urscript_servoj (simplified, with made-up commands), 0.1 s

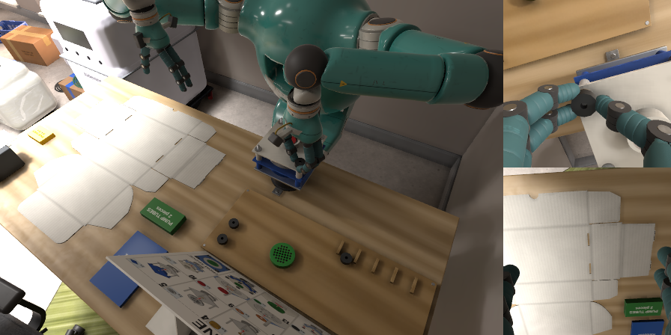R joints 116 77 -43 114 112 -115 -19, 439 -220 957, 0 0 -100, 0 100 0, 126, tips 0 -75 146, 12 74 147, -12 74 147. L joints 131 79 -76 114 109 -95 136, 470 203 889, 0 0 -100, -32 -95 0, 14, tips 0 15 144, 12 -15 146, -12 -16 146. Torso joints 293. Base. Camera 882 391 1406, -51 -40 -77, -55 83 -7
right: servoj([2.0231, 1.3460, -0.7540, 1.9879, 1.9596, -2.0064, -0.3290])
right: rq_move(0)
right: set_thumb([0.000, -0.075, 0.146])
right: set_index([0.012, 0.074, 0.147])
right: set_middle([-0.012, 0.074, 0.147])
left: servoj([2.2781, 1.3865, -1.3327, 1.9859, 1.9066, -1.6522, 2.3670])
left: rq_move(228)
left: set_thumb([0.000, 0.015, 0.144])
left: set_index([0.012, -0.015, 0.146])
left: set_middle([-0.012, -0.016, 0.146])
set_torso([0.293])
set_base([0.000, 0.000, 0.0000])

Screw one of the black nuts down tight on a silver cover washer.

left: servoj([2.2401, 1.3849, -1.2824, 1.9912, 1.8970, -1.6733, 1.8965])
left: rq_move(254)
left: set_thumb([0.000, 0.003, 0.139])
left: set_index([0.012, -0.005, 0.142])
left: set_middle([-0.012, -0.006, 0.142])
